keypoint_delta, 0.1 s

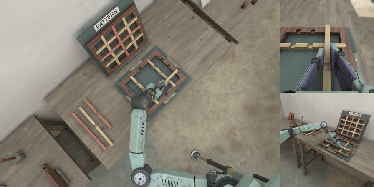R 138 1100 282, 57 60 56, 70 0 -71, 15. Base. Camera 1162, 0 98 20, 100 0 0

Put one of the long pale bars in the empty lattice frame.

R500500500511500489489499510 B500500500
